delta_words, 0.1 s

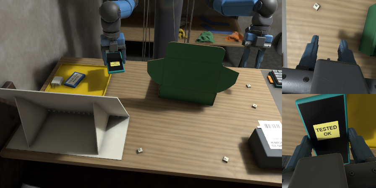R -120 570 792, -1 100 0, -98 -1 -19, 72. L 450 542 723, -9 90 -42, -98 0 22, 40. Base. Camera 683, 0 70 71, 100 0 0

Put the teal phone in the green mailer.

R right 57 up 5 away 1 ccw 11 tipright 1 close 5 L right 0 B500500500
